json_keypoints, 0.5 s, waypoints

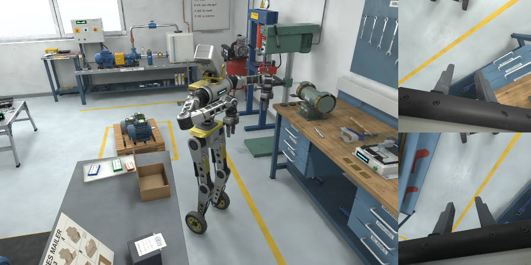R 330 -244 227, 0 0 -100, 0 100 0, 40. L 329 247 226, 0 0 -100, 0 100 0, 40. Base. Camera 1092 -1540 1007, -54 70 -46, 80 60 -3
{"right": {"points": [330.4, -244.2, 346.6, 330.2, -273.7, 226.4, 330.0, -213.8, 226.7]}, "left": {"points": [328.4, 247.0, 346.1, 328.5, 277.1, 226.1, 328.7, 216.7, 226.1]}, "base": [0.0, 0.0, 0.000]}

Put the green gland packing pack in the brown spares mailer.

{"right": {"points": [330.7, -244.6, 346.3, 330.6, -273.9, 226.2, 330.4, -214.1, 226.5]}, "left": {"points": [329.1, 246.5, 346.0, 328.9, 276.8, 226.1, 329.2, 216.4, 226.0]}, "base": [-109.3, -13.5, 0.238]}
